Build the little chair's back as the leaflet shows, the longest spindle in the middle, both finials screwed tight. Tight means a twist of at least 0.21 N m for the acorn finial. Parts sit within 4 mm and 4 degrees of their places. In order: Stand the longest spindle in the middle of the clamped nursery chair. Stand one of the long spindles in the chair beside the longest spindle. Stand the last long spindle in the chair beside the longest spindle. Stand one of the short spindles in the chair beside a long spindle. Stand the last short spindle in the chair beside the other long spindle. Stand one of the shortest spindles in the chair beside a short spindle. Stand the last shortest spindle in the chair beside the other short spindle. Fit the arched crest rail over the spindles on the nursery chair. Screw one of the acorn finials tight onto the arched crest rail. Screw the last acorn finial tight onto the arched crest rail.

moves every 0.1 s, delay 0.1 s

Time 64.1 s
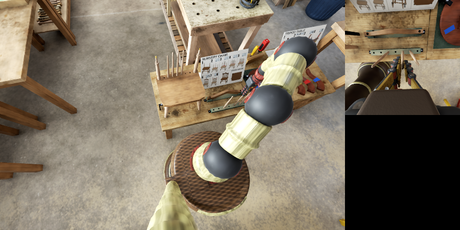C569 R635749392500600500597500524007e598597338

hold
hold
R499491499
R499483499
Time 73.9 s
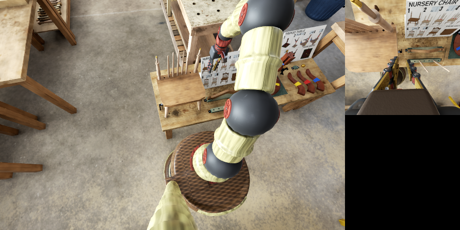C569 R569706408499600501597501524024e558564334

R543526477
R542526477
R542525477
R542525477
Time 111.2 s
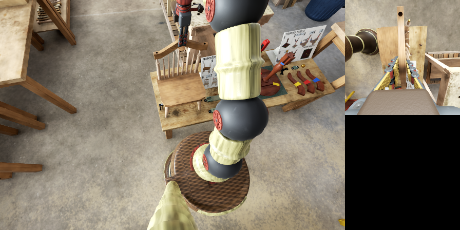C569 R510656420500600500475500597020e531549324

hold
hold
hold
hold
R502499499
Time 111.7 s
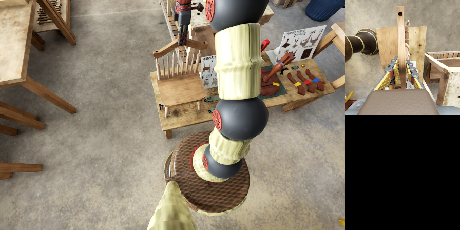C569 R510656420500600500475500597020e531549324

R503499499
hold
hold
hold
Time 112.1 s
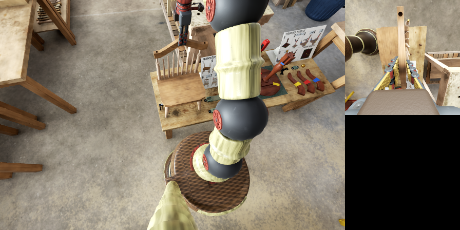C569 R511657420500600500475500597020e531549324

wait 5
R499498505
R497499512
R495502517
R495506517
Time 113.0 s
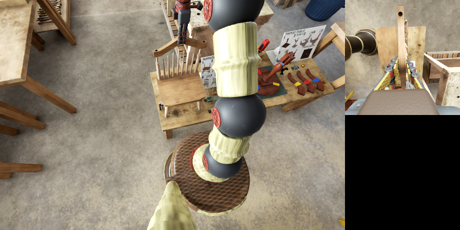C569 R510657424500600500475500597020e530551326

R497512510
R500517501
R502519497
R502517498
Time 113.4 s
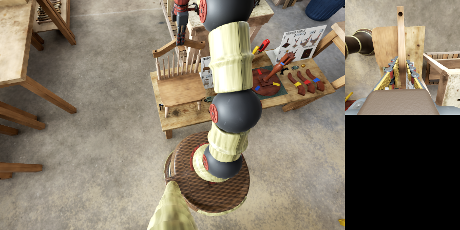C569 R508664427500600500475500597020e529555331

R501517499
R501517499
R501516499
R501515499
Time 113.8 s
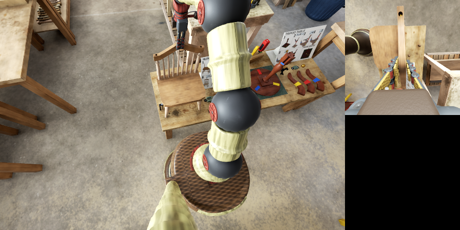C569 R508672428500600500475500597020e529558333

R501512499
R501510499
R501505498
hold
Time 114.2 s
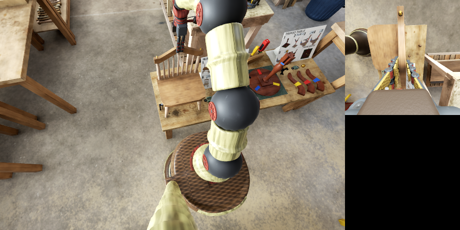C569 R508677428500600500476500597020e528560335

hold
hold
hold
R501501499499500500514
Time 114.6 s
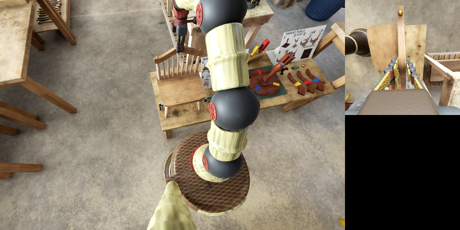C569 R508677428500600501475499597020e528560335

hold
hold
hold
hold
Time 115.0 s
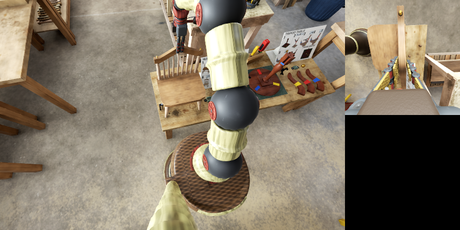C569 R508678428500600500476500597026e528561336

hold
hold
hold
R501495499
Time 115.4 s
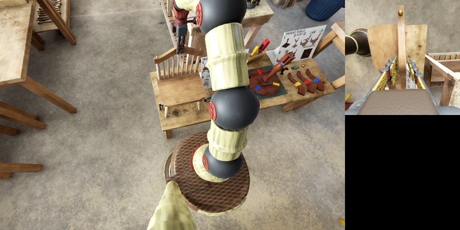C569 R508678428500600500475500597034e528561336

R501490499
R501481499
R501470499
R501462499501500500516
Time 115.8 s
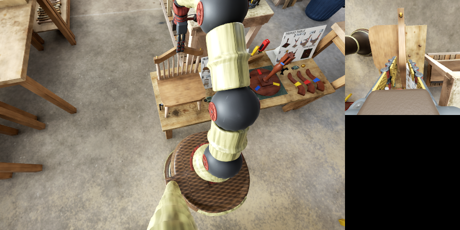C569 R508673427500600500475500597034e529559334

R501460499
R501468498
R501478500
R501488500
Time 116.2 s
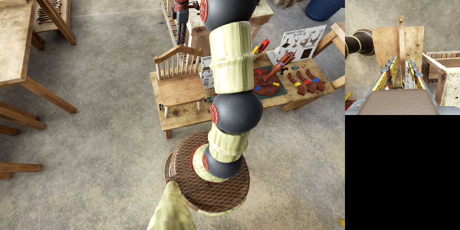C569 R508658428500600501475499597036e529554330

hold
hold
hold
hold
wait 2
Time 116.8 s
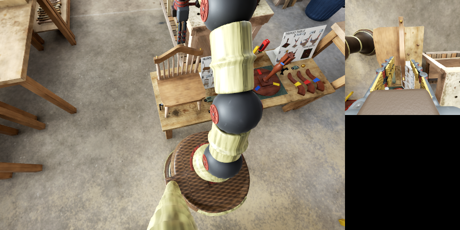C569 R508657428500600500475500597050e529553330

hold
B500504497
B500512491
B501521485
B502529479
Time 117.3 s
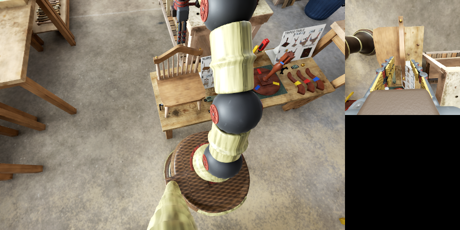C569 R508657428500600500475500597050e528554329

B502536473
B502543467
B503550462
B504556458
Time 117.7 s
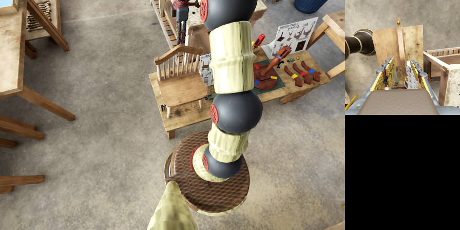C569 R508657428500600500475500597050e529554330

B504561455
B504564453
B504567450
B505569449
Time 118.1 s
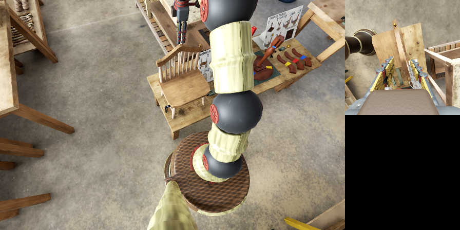C569 R508657428500600500475500597050e529554330

B505569448
B505568449
B505567450
B505565452
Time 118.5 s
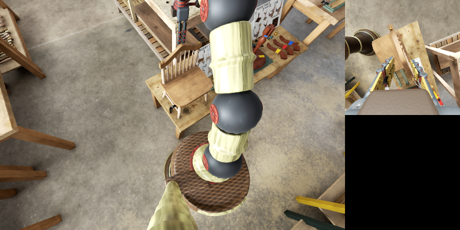C569 R508657428500600500475500597050e528554330

B504561454
B504556458
B503550463
B502544467
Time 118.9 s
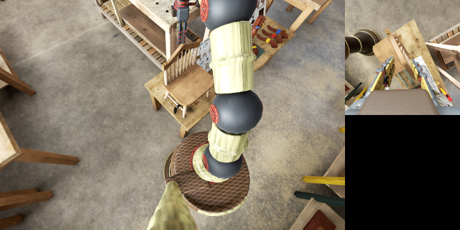C569 R509657428500600500475500597050e530553330

B502537472
B502529478
B501521485
B500512491
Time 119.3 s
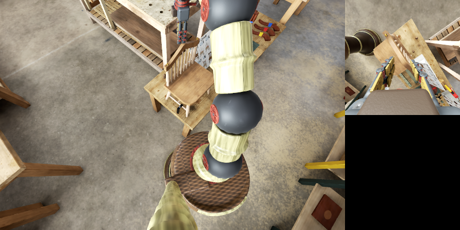C569 R509656428500600500476499597050e531553330

B500505496
B501504497
B503508494
B505513490
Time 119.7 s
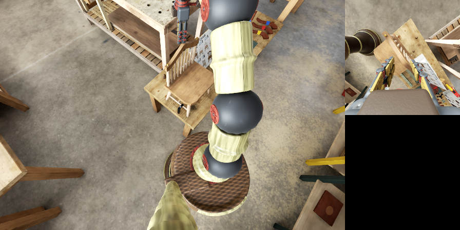C569 R509657428500600500476499597050e530553330

B506519486
B508525483
B510529479
B512534475
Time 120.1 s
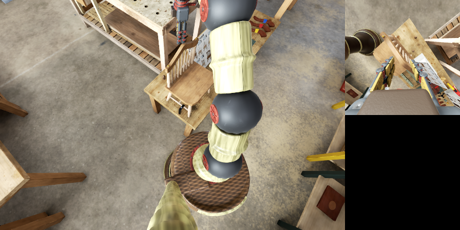C569 R508657428500600500475500597050e528554330

B514538471
B516543468
B517547466
B518551463
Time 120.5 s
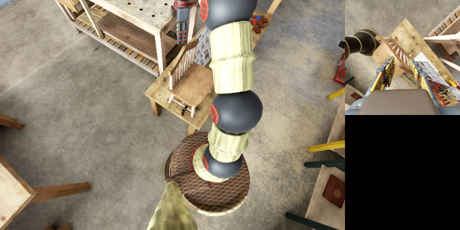C569 R508657428500600500475499597050e529554330

B520554460
B521558457
B522561455
B523563454
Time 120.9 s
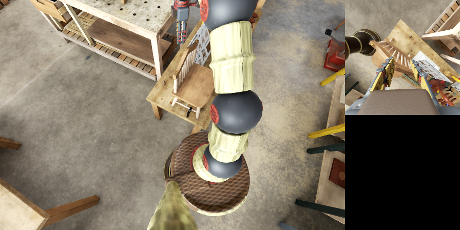C569 R508657428500600500475500597050e527554331

B525565452
B526567450
B526568449
B526569449
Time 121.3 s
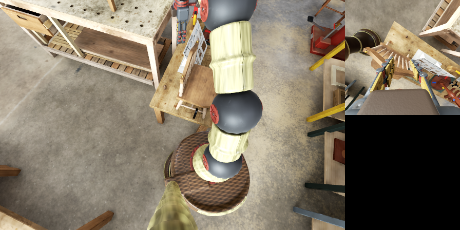C569 R508657428500600500475499597050e529554330

B526571448
B527571448
B527571448
B526570448
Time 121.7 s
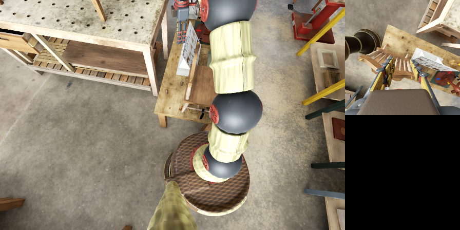C569 R508656428500600501475499597050e527554331

B526569448
B526568450
B525566451
B524564452
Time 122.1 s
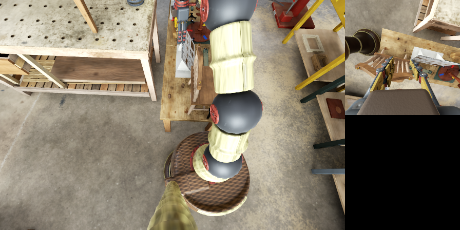C569 R508657428500600500476499597050e530554330

B523562454
B522559457
B521556459
B519553461
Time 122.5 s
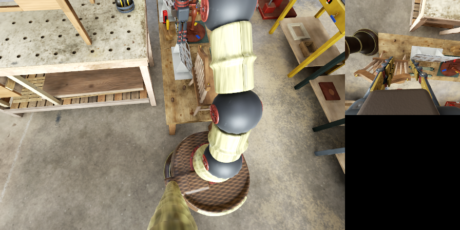C569 R509657428500600500476500597050e530553330

B517549463
B516545467
B515541470
B513536473
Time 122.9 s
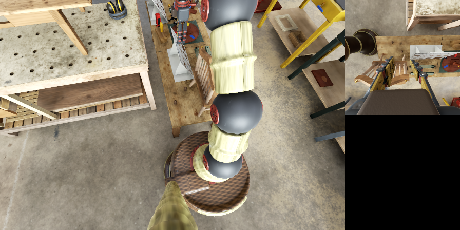C569 R509657428500600500476500597050e530553330

B511532477
B509527481
B508522484
B506517487
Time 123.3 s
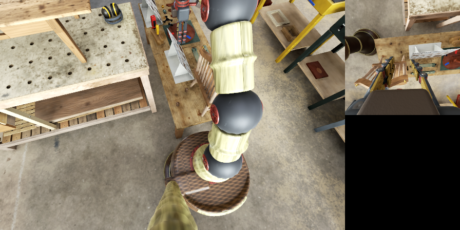C569 R509657428500600500476500597050e530553329

B504511491
B502506496
hold
hold
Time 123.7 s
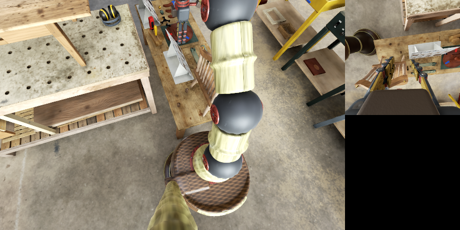C569 R509657428500600500475500597050e530553329

hold
hold
hold
R501505497
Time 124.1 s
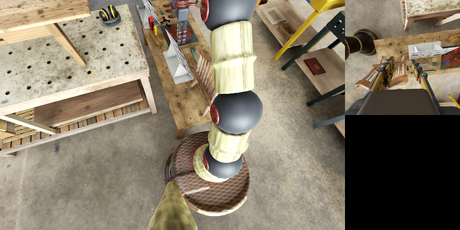C569 R508657428500600500475500597050e529553330

R502512493
R503525488
R503536484
R503545481
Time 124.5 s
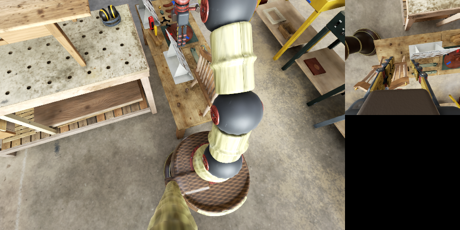C569 R509663425500600500475500597050e529554329

R503548480
R503550479
R503551478
R503551478
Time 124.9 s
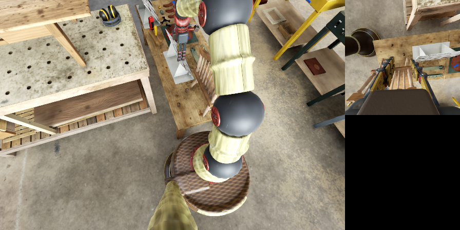C569 R510684418500600500475500597050e529557331

R504550479
R504550480
R503550479500501500500
R503550479
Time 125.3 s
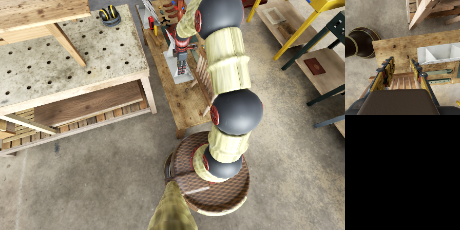C569 R511707409500600500475500597050e528564335

R503550478
R503550479
R503550479
R503550480
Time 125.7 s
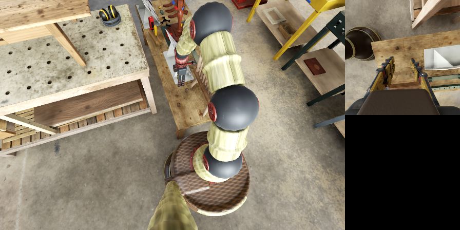C569 R512729400500600500476500597050e526575340

R503551481
R503552484
R503552487
R502553491
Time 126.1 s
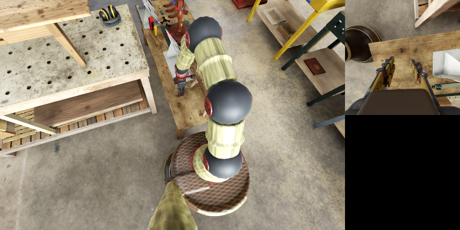C569 R513752393500600500476500597050e524589347

R501553494
R501550496
R501544498
R501531499
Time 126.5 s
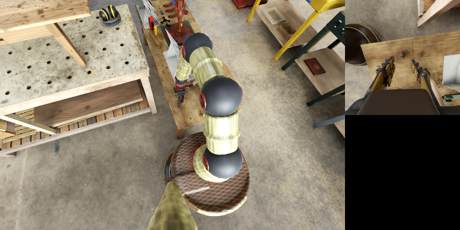C569 R513778390500600499476501597050e522613354

R501518499
R501506500
hold
hold
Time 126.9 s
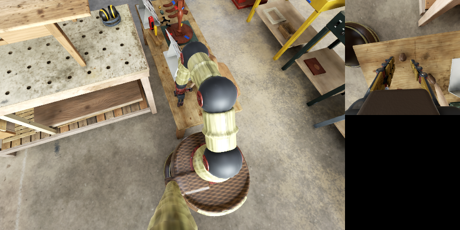C569 R513785390500600500476500597050e522618355

hold
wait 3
R500498500
hold
hold
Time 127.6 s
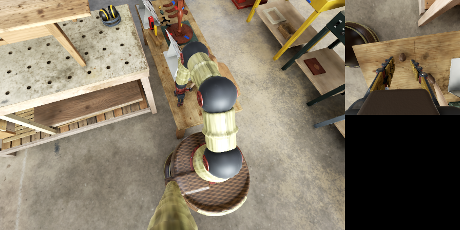C569 R513785391500600500476500597050e522618355

hold
R500502499
R500507499
R500515499
R501521499
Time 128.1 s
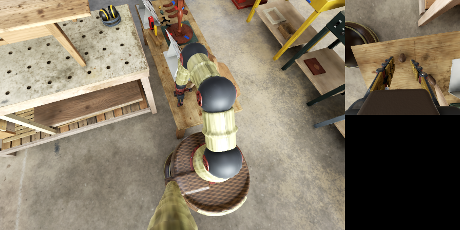C569 R513788391500600500476500597050e522619355

R501524500
R501522500500500500500
R500516499
R500510499
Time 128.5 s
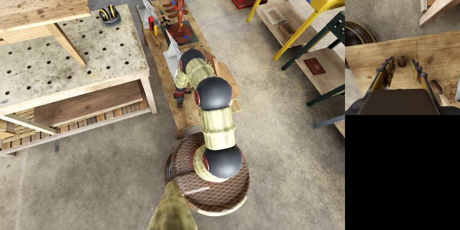C569 R513798390500600499476501597050e521629357

hold
hold
R501498500500500500460
R501499499500500500460
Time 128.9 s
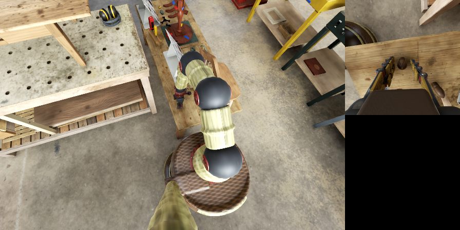C569 R513800391500600500476500597050e521632357

R501499500500500500460
hold
R500498499500500500460
R500498499500500501461
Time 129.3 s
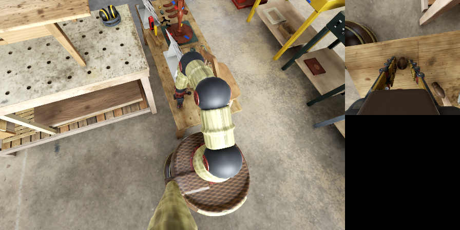C569 R513800391500600499476501597035e521632357

hold
hold
hold
hold
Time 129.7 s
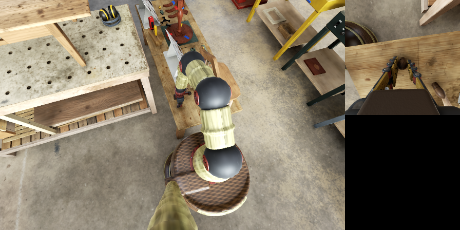C569 R513800390500600499476501597027e521632357

R501491499
R501483500
R501468500
R501457499
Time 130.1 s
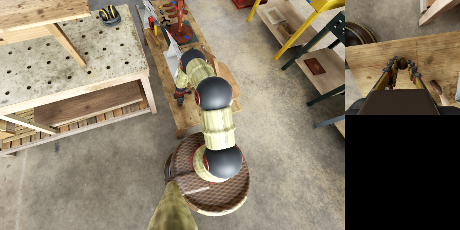C569 R513796390500600500476500597027e521629357

R501447500
R501444499499498499500
R501442500499494499500
R501442501499490500500
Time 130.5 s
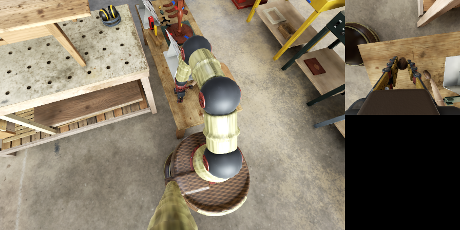C569 R513771391500600500473500596027e522604352

R503442503499488500500
R505442506499487500500
R507442508499487500500
R509443510499487500500
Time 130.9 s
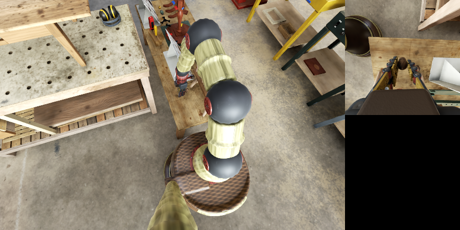C569 R514749393500600500458500591027e524589347

R511444513499487500500
R512445515499487500500
R513445517500488500500
R514446518500488500500
